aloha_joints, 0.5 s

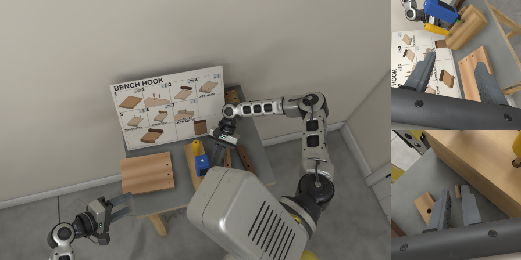R joints 79 59 -109 90 135 -63 76, 381 -207 51, -27 66 -70, 92 39 0, 16. L joints 79 63 -80 98 143 -68 28, 427 156 252, -11 -87 -48, -17 50 -85, 57. Torso joints 470. Base. Camera 104 177 1253, 32 -31 -90, -70 -71 0
[1.381, 1.107, -1.392, 1.703, 2.497, -1.178, 0.484, 0.52, 1.387, 1.023, -1.910, 1.566, 2.363, -1.102, 1.321, 0.15, 0.470, 0.000, 0.000, 0.000]

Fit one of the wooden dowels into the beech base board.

[1.381, 1.107, -1.392, 1.703, 2.497, -1.178, 0.484, 0.52, 1.298, 0.975, -1.907, 1.524, 2.356, -1.036, 1.279, 0.15, 0.470, 0.000, 0.000, 0.000]
